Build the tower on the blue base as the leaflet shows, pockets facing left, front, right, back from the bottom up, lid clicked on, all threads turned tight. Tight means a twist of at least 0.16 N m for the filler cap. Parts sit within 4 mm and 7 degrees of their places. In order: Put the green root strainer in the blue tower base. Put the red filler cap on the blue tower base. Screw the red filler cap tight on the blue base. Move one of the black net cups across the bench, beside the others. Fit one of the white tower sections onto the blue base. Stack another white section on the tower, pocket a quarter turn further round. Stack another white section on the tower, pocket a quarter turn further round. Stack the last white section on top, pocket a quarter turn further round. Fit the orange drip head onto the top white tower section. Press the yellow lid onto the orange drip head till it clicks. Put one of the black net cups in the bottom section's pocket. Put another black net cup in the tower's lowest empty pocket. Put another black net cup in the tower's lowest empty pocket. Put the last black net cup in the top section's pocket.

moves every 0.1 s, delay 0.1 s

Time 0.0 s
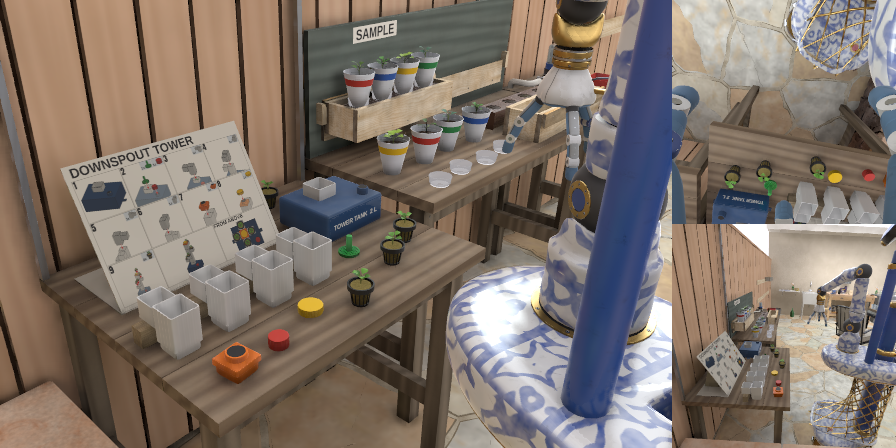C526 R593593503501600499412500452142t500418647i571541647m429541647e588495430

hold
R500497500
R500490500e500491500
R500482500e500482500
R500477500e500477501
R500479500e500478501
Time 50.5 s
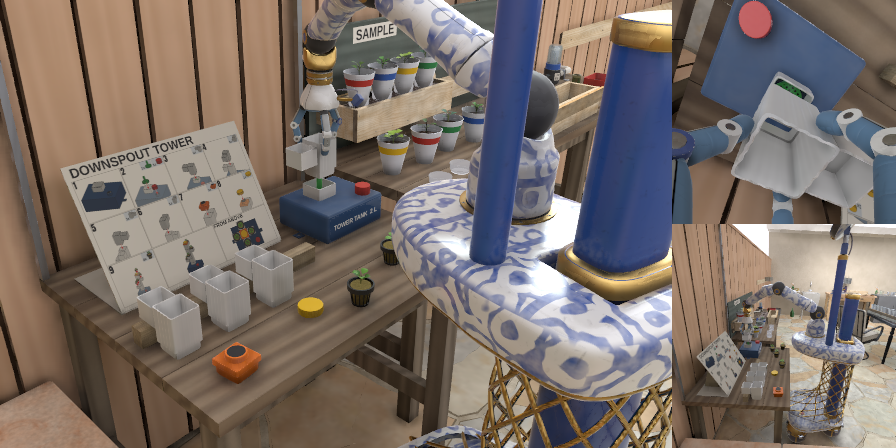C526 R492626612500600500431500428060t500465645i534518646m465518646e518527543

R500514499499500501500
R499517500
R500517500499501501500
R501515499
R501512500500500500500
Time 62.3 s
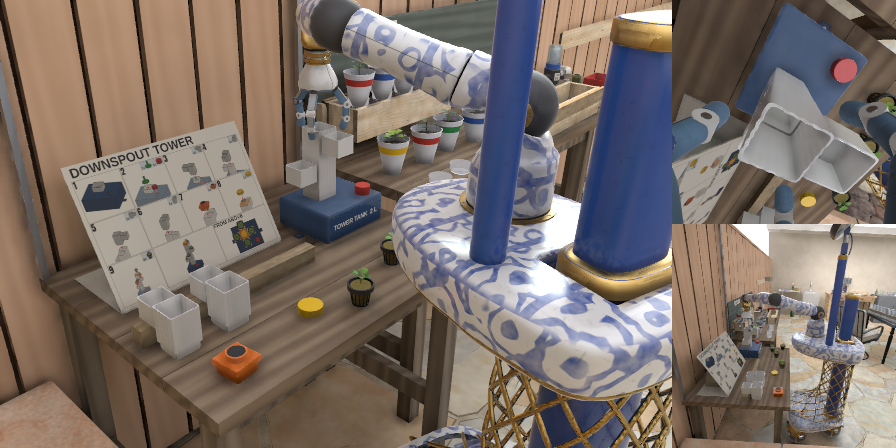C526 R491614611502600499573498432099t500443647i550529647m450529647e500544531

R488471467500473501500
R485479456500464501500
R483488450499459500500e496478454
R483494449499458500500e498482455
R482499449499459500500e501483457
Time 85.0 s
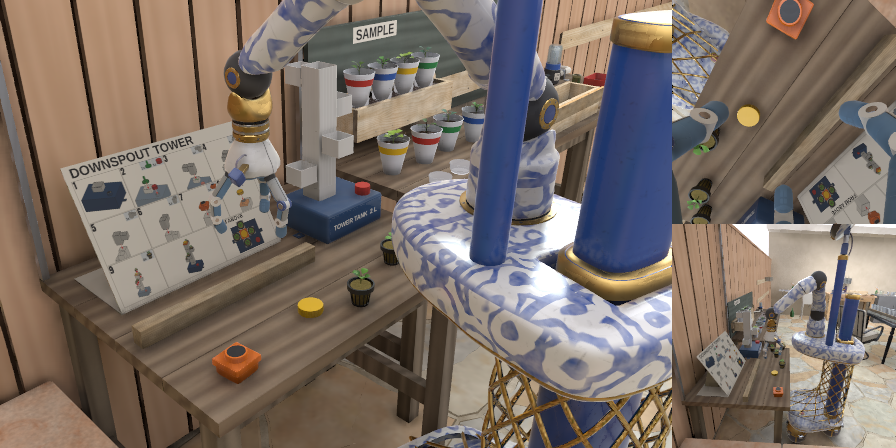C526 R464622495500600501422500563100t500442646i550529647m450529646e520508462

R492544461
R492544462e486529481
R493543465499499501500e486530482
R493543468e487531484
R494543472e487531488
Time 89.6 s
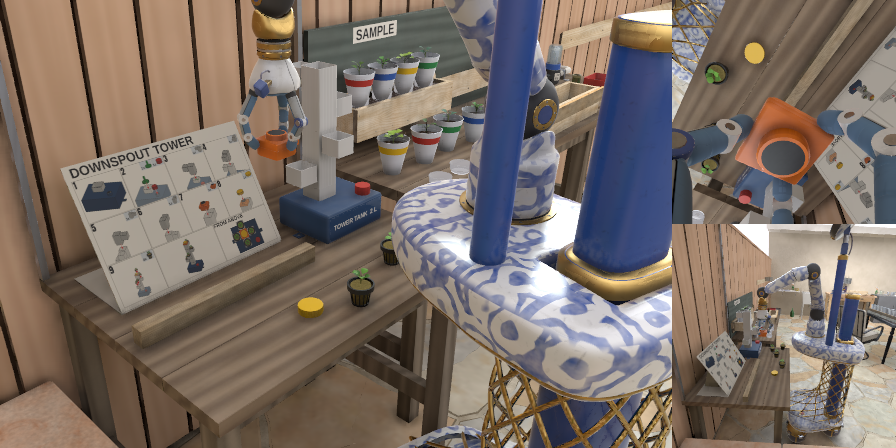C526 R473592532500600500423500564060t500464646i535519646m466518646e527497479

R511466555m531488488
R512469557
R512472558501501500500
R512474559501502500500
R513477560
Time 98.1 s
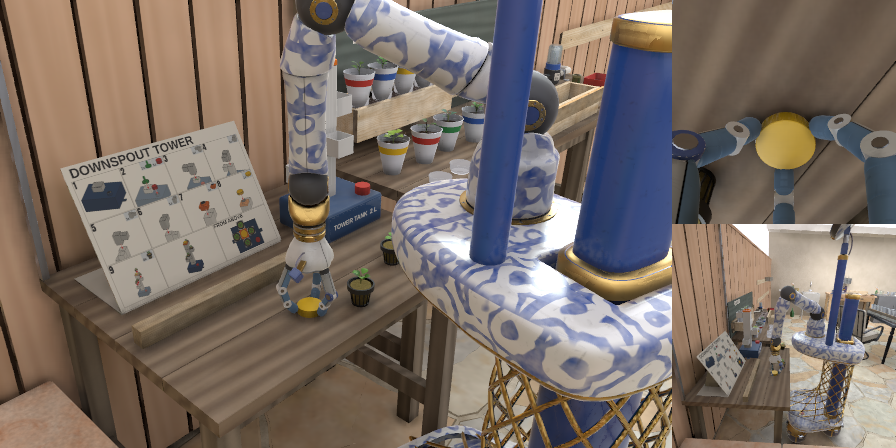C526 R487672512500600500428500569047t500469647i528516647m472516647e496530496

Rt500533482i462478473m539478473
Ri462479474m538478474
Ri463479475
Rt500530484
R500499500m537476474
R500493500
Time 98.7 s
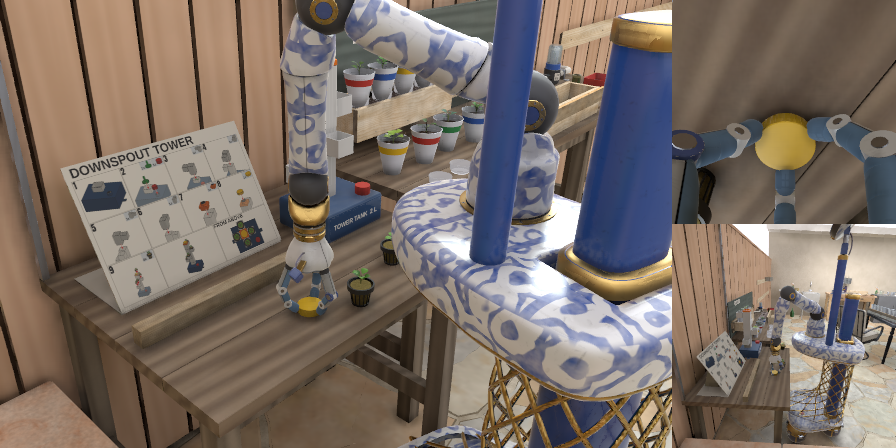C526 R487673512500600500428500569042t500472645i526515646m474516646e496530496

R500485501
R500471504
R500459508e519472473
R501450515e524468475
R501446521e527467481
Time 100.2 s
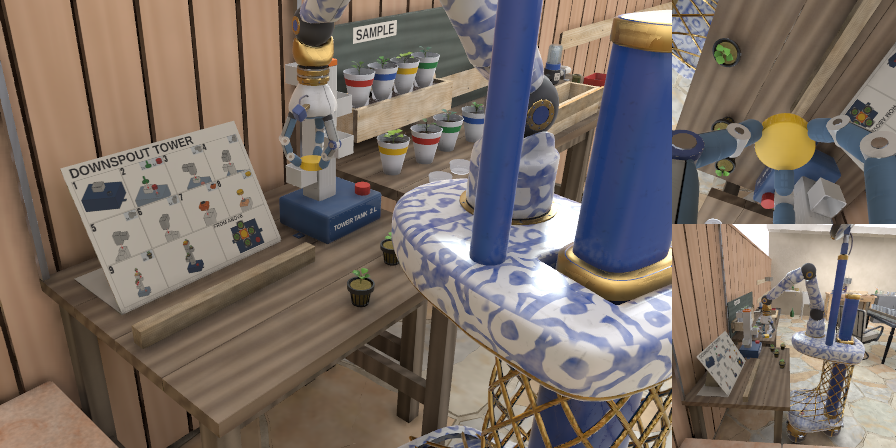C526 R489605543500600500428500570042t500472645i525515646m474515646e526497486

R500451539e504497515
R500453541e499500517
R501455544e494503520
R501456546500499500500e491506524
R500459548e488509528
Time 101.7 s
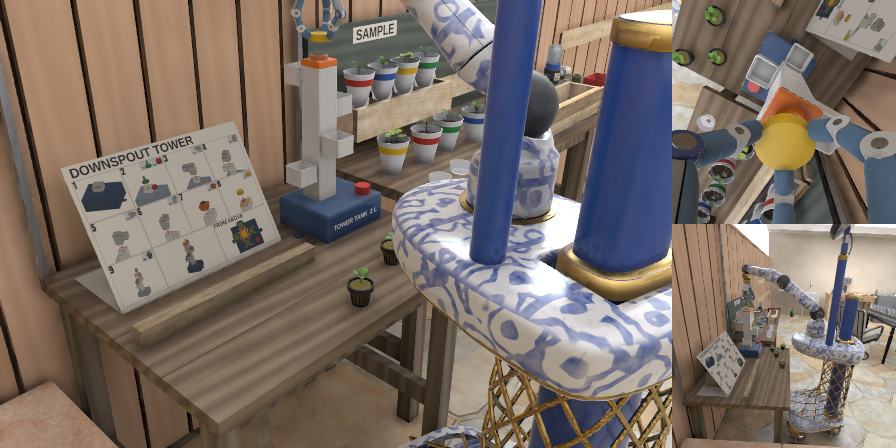C526 R493561610501600499428501570042t500472645i525515645m474515646e522516536

hold
R500500501
R500499500501500500500
hold
hold
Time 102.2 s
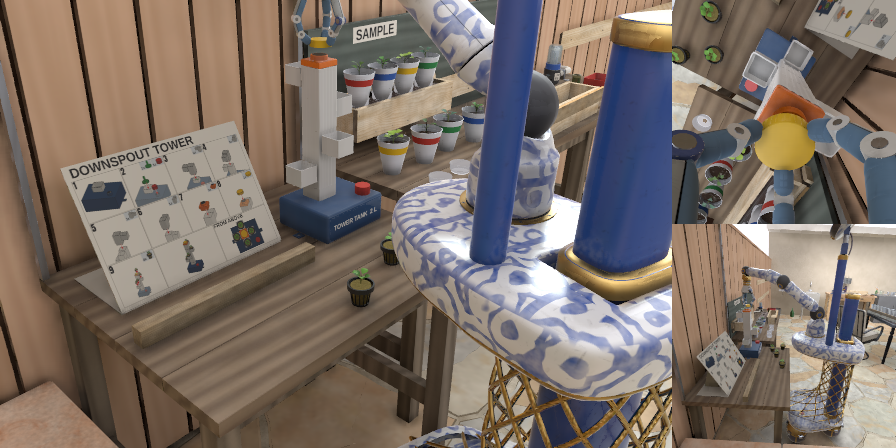C526 R493564611500600500428500569042t500472645i525515645m474515646e521516536

R499503501
R498507502501500500500
R497512502
R498515502502500499500
R499516501
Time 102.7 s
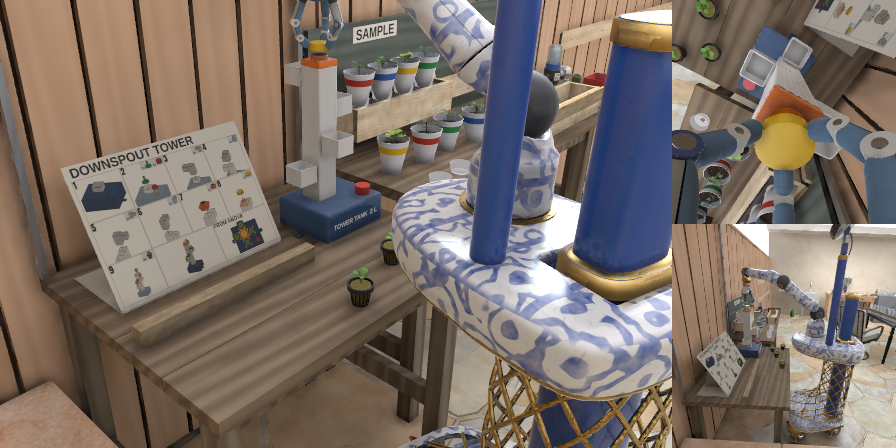C526 R492567611500600501428499569042t500472645i525515645m474515646e520516535

R500514500
R500516501i465479478
R499517501i466478477m540478474
R499510501
R499509501
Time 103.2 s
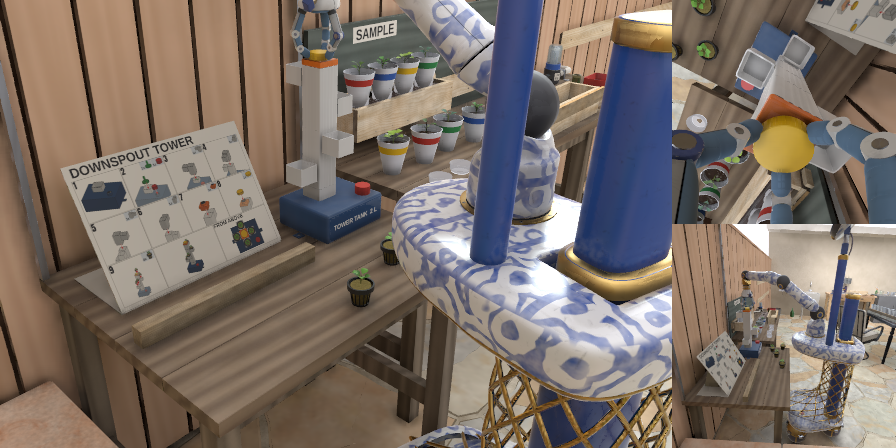C526 R492571611501600503428499569042t500472645i523515644m472514645e519516533

R499505502
R499500502e498504502
R500496502
R500493501
R501493500
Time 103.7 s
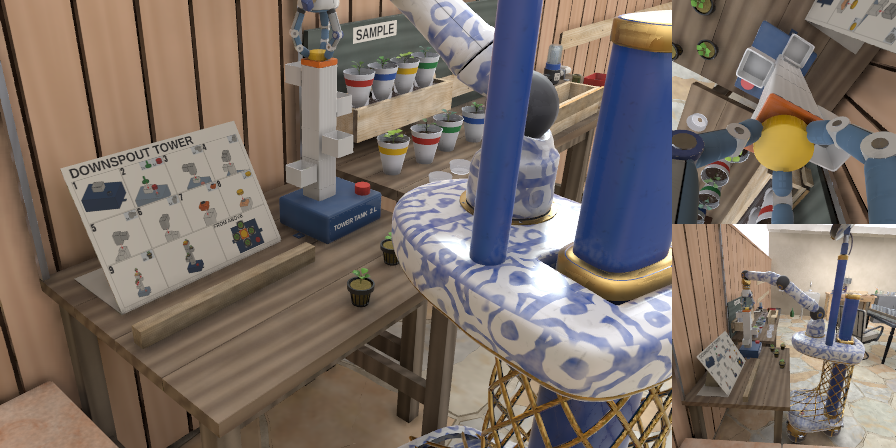C526 R492571612502600503428499569042t500472645i524515644m472515646e518517534

hold
hold
hold
hold
R500502500
R500505500
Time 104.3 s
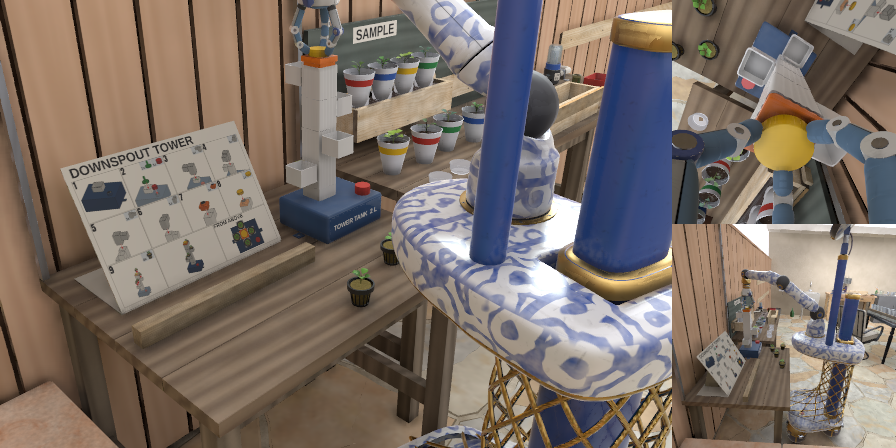C526 R492569612501600502428499569042t500472645i524515644m472515646e519517534

R500506500
R500504500
R500502500t500530484i464479476m538477474
hold
hold
R500501500t500516494i480489491m522487491
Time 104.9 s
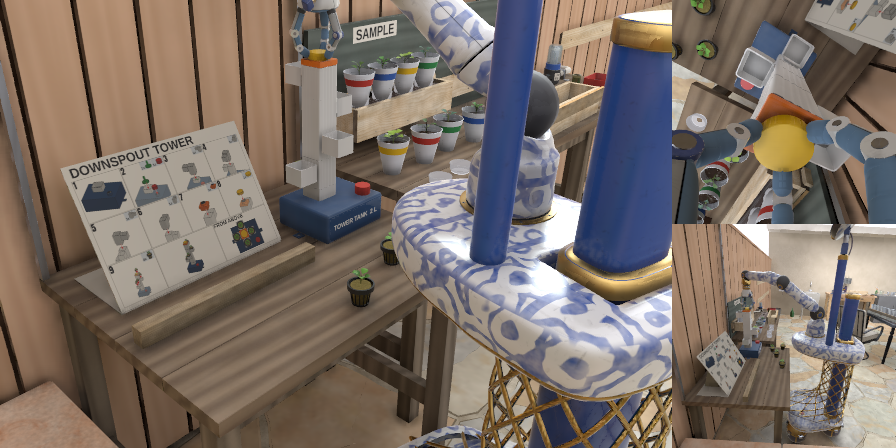C526 R492571612501600503428499569042t500472645i524515644m472514646e518517534

R500500500t500500501i500499500m501500500
Rt500499500i501500500m500501500
Rt500499500i501500500m499501500
Rt500499499i501501500m499501500
Rt500498500i501501500m498501500
Rt500491500i508505501m493505500
R501499500t500482500i515508501m488508500
R501496500t500480500i518509501m486509500
R500493500t500482500i517509500m485509500
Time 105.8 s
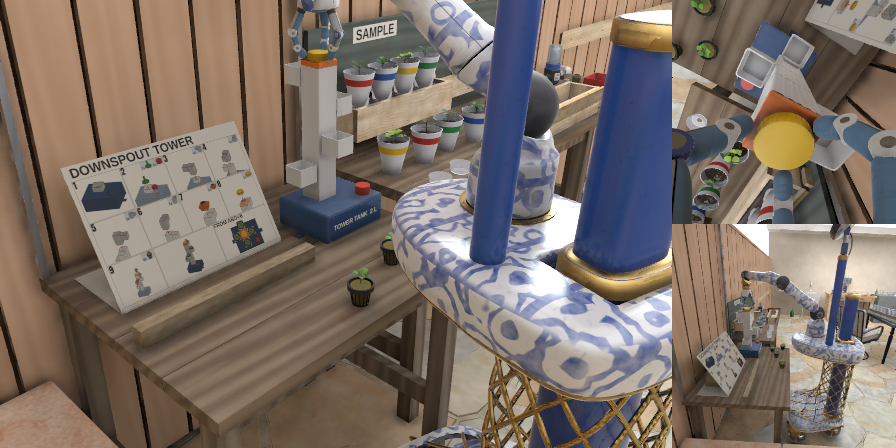C526 R492571612501600502428499569063t500460646i533520646m464520646e518517534

R500489500t500489501
R502485499
R512482493500500499500
R524482486500500497500
R536490479501500496500i501500501
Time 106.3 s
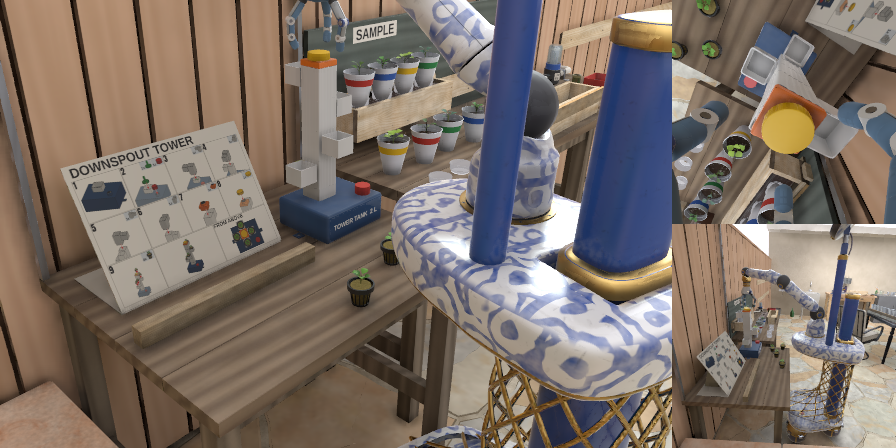C526 R494565611502600502428500569099t500442647i549529646m450528646e520514533

R543504476501500495500e507474463
R542524476501500494500
R537540479501500494500
R532551483501500495500
R528556485500500496500
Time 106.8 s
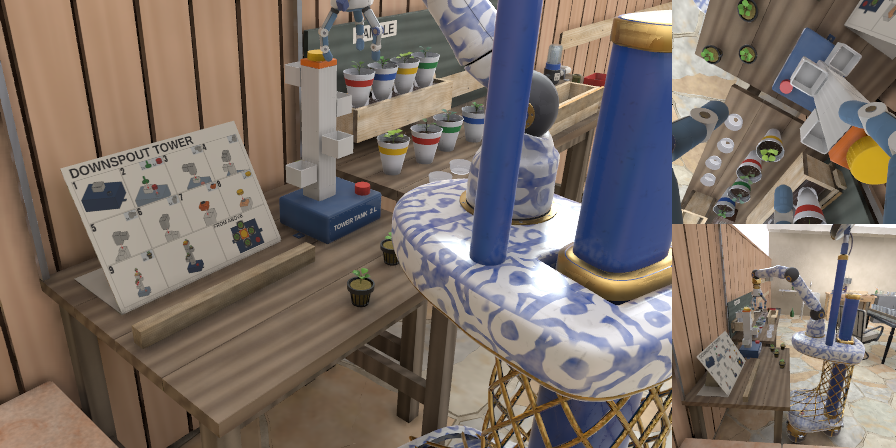C526 R513571599509599504428504569100t500442647i550529647m450528646e524503517

R523559487500500496500e490506495
R520560488501501497500e486510499
R518559489501501497500
R518559490
R516559492501500498500
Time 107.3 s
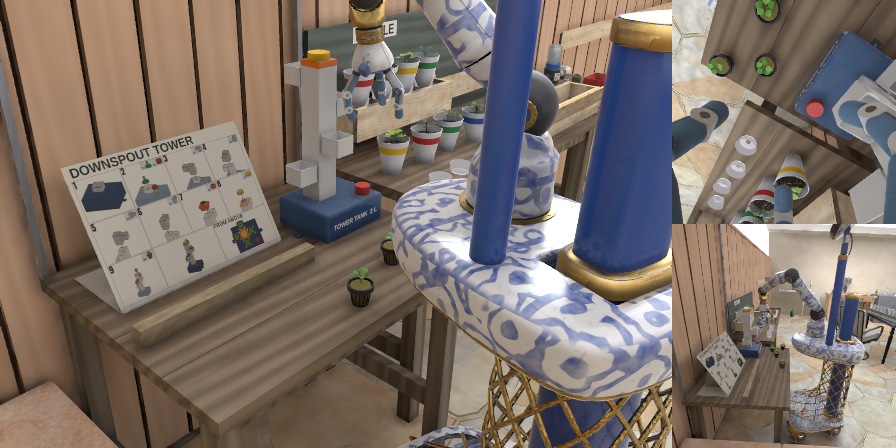C526 R525601592515599505429507570100t500442647i550529647m450528646e519505515

R515558492501500498500e485520515
R514556492501500498500e485523516
R514554492500500498500
R513553493
R511551494501500499500
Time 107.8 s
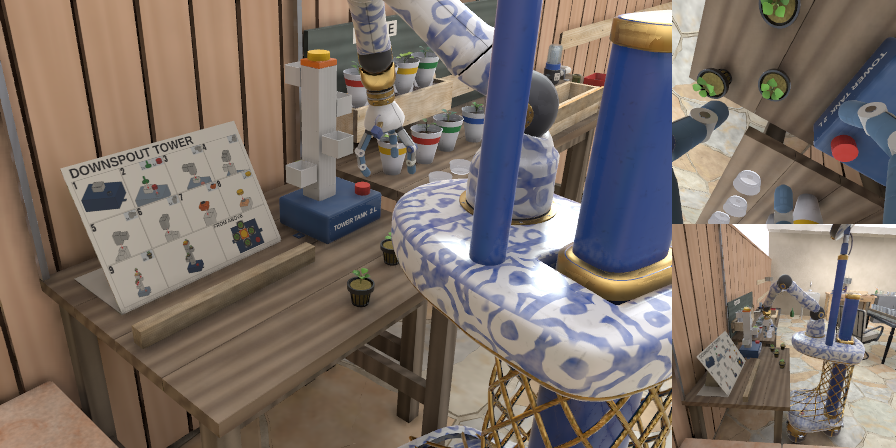C526 R533632588519598505429510570100t500442647i550529647m450528646e513516524

R509549495
R507544496
R504534498500500500500e496521516
R502522499
R500510499
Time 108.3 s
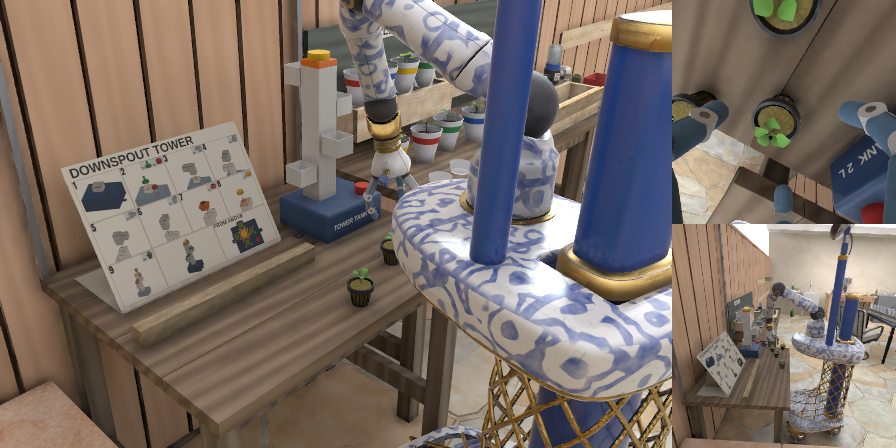C526 R537656585520598505429511570100t500442647i550529647m450528646e510529535

hold
hold
hold
R500500500
R500501500t500503500i498499500m503499500
R500507500t500509500i493496500m508496500
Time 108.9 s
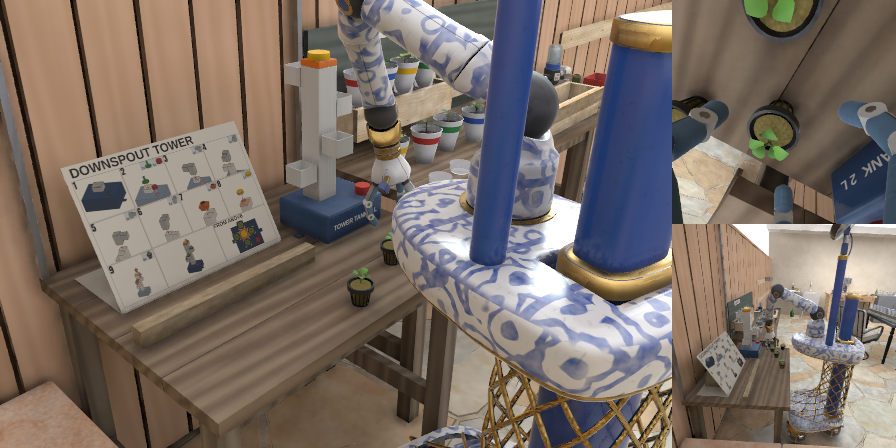C526 R537659585520598506429510570100t500442647i550529647m450528646e510530537

R501514499t500512500i490495500m511494500
R501518499i490495500m511494501
R501516500t500506500i490494500m511494500
R500511500t500508500i491495500m504498500
R500505500t500505500i496497500m505497500
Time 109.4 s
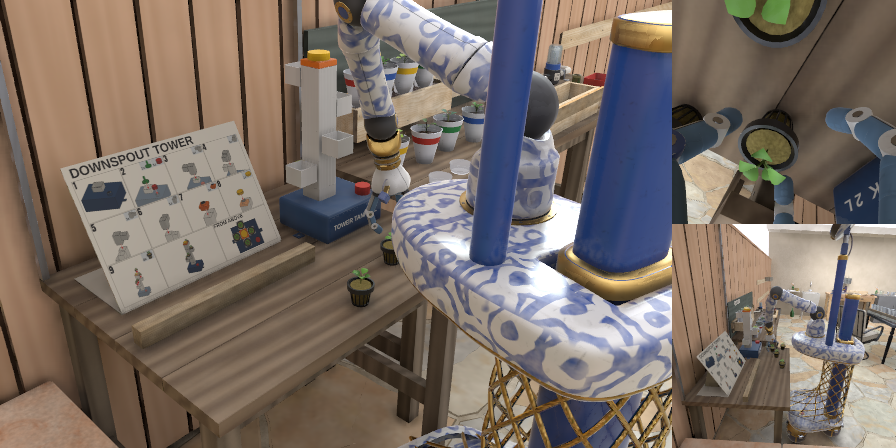C526 R537665585520598505429511570074t500454647i539523647m462522647e510535540

R500502500t500505500i496498500
Rt500502499i497498499m504498499
Rt500506499i492495498m507496498
Rt500509498i488493497m511493497
Rt500509498
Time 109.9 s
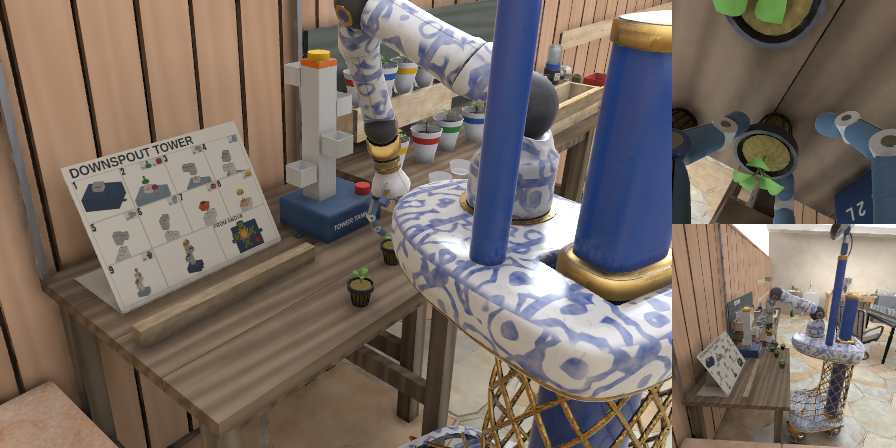C526 R537667585520598506429510570060t500460646i531518646m468520646e510536541

Rt500509498m508492498
Rt500506499i499500500m504492499
R500498500t500505499i503502501m501493499
R500493500t500503500i505503502m500493500
R499486499m500495500
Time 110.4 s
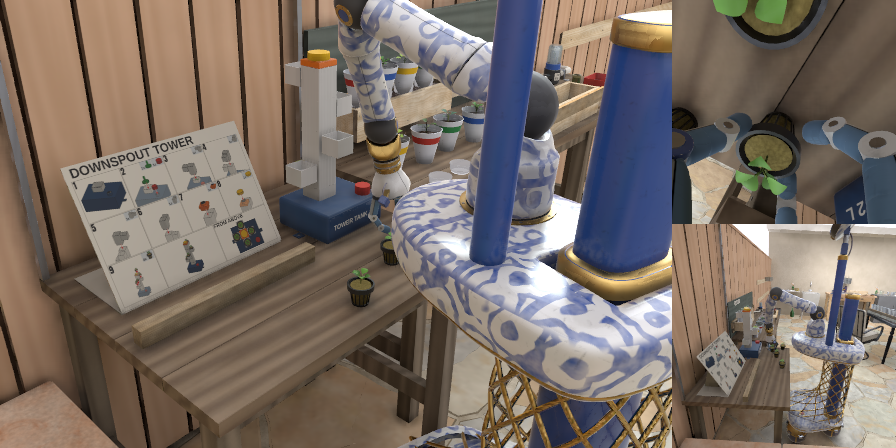C526 R537667585520598506429510570051t500462646i523513644m470520646e510536541

R496473497500499500500t500502500i504502501
R491461494500498500500m502497499
R482454489500496500500i503501500e494471461
R473453483500494500500i502501500
R466455479500493500500
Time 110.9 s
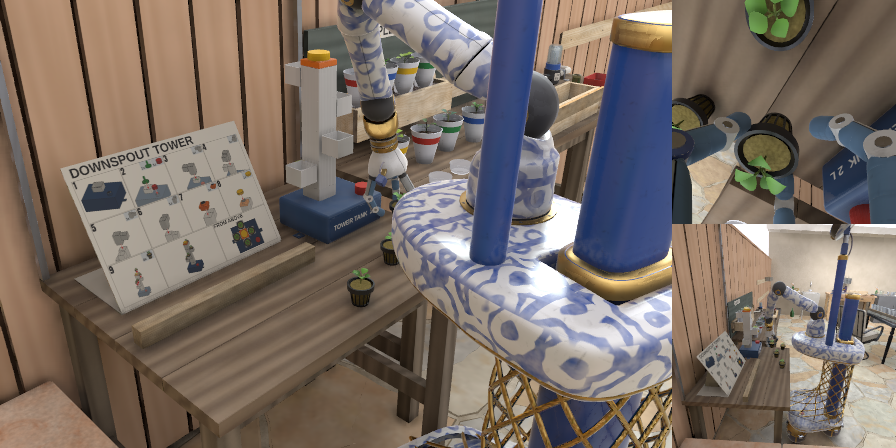C526 R533651583519598507427510568057t500461647i528516646m467519647e509525530

R462458477499492499500t500502500m502498500
R459461477499492499500
R456464479500491500500
R453466486500490500500e501491467
R450469494499488500500i501501500e498499477
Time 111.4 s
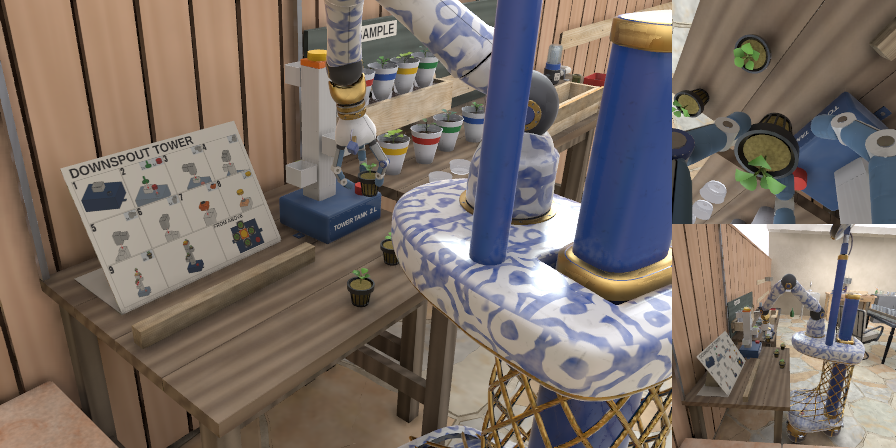C526 R513630572518598509418510557058t500461647i529517646m467520647e509513507

R448476507499487500500
R448483519500487500500
R451491531500488500500
R457497538500488500500
R465501541501490501500
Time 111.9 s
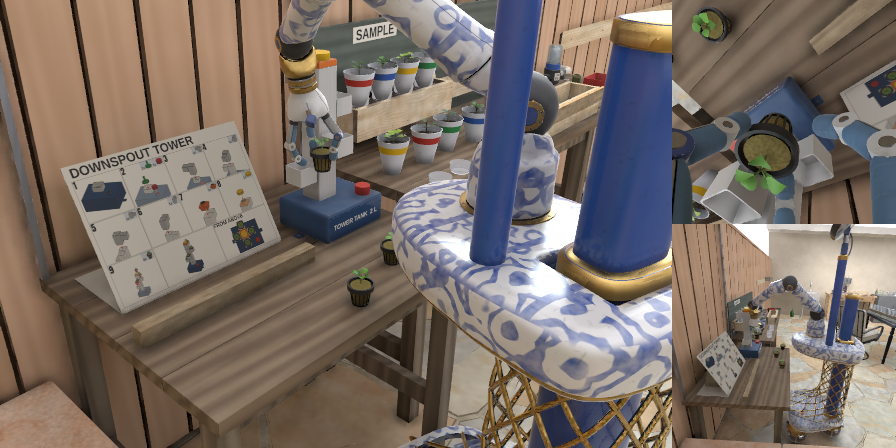C526 R487618579517598512408511538059t500461647i530518646m467520647e505517505

R473503539501491501500e490526529
R486504530501494501500
R496504520
R501502510500499501500
hold
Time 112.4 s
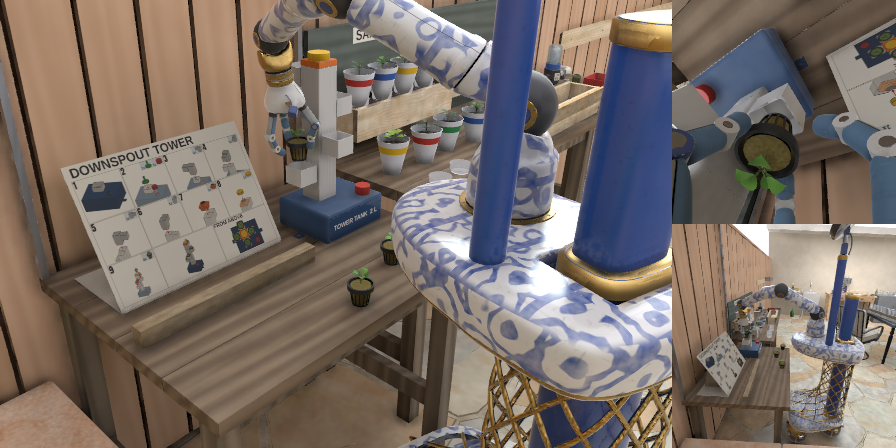C526 R477619596515598515404511526059t500461647i530518646m467520647e502528518

hold
hold
R501503500500500501500
R502507501500500502500
R502514502499500502500
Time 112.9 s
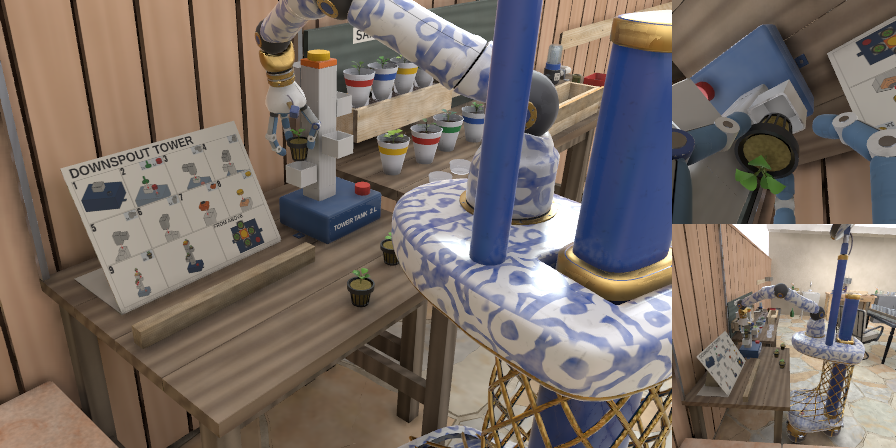C526 R477620596514598515404510525059t500461647i530518646m467520647e502528519

R502520502
R502523502499500501500
R501522501
R501516500
R501511500
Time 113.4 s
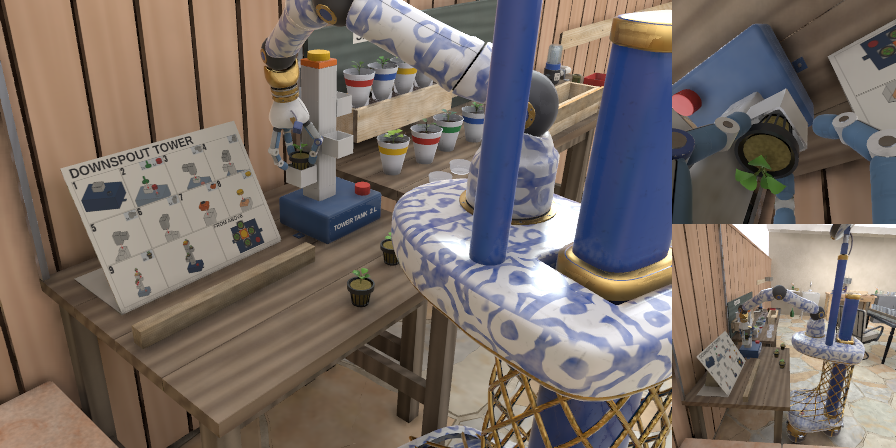C526 R478630597512598513404508525059t500461647i530518646m467520647e501532523

hold
hold
R500500501
hold
Rt500501499m501498499
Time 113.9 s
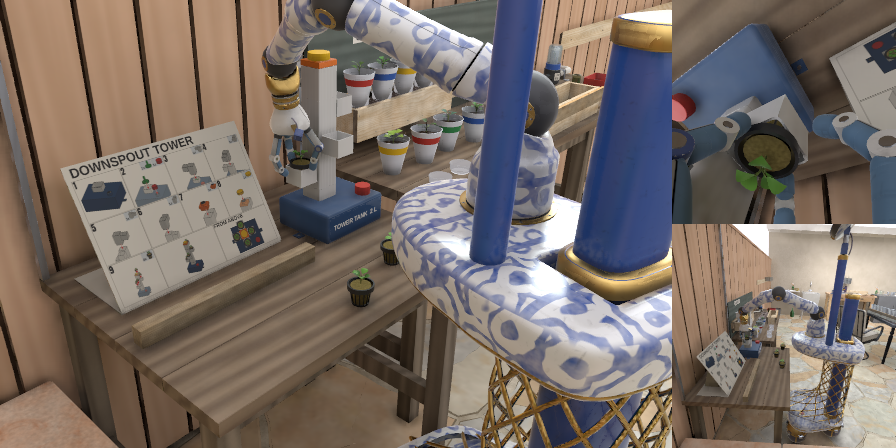C526 R478633597512598513404508525059t500461647i530518646m467520647e501533523

Rt500501500m500499500
R499500501t500499500m499500500
Rt500499500i501501500m499501500
R500500500t500498500i502501500m498501500
Rt500497500i503502500m498501500
R500499500t500494500i507504500m495503500
R500498500t500490500i511506500m491505500
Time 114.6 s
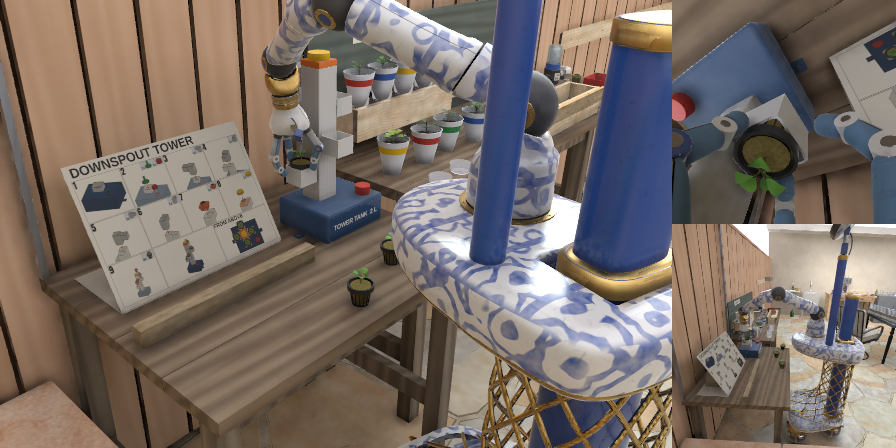C526 R478633598512598513404508525063t500459647i532519646m465521647e501533523

R500497500t500487500i515508501m487507500
R500496500t500488500i513508501m488506500
R500493500i509505500
R499489498
R497484495
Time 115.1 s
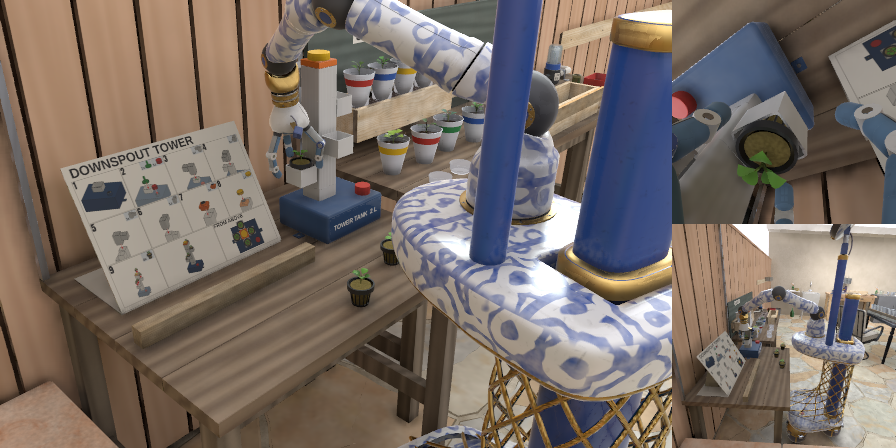C526 R478631598512598513404508525097t500443647i548528647m451528647e501532523

R495472490500501500500e502487487
R495463484500503500500e503482481
R501465474500506500500
R509476466499510499500
R520496461499514499500
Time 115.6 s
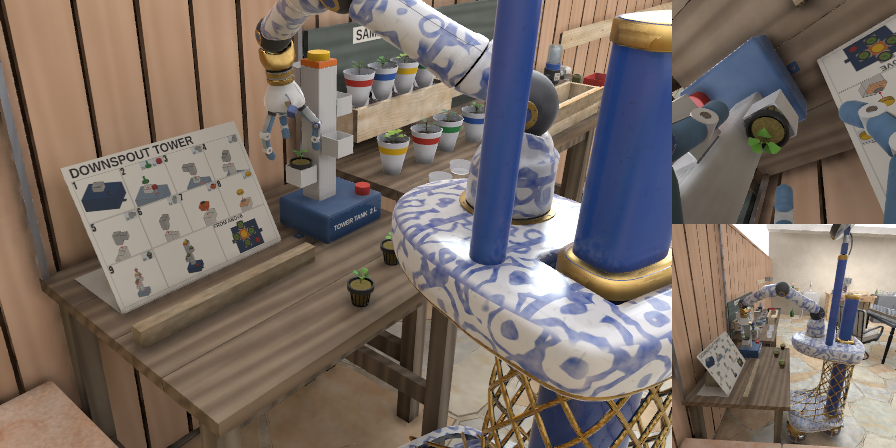C526 R476617591512598513405508529100t500442647i550529647m450529647e503524515

R529515459499517499500
R536527461499519499500e501492475
R541531466499519499500e499497481
R545532473499519499500
R548532478499519498500
